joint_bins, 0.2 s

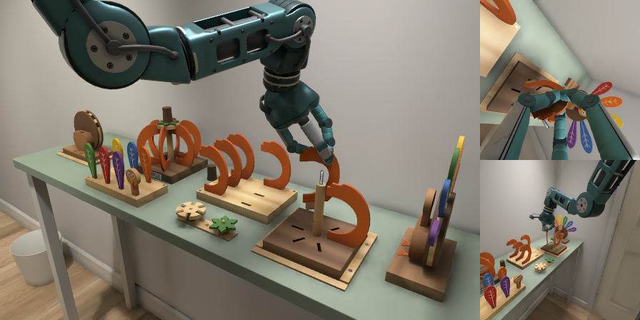R joints 17 20 83 15 -96 51, 553 -155 151, 41 -41 -82, 21 -83 52, 0, tips 0 -6 151, 5 3 151, -11 6 152. Torso joints 830. Base. Camera 18 -446 381, 68 63 -37, 68 -73 -1

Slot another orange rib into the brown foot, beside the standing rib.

147 133 116 133 122 82 37 128 128 128 128 128 128 128 128 128 128 128 128 128
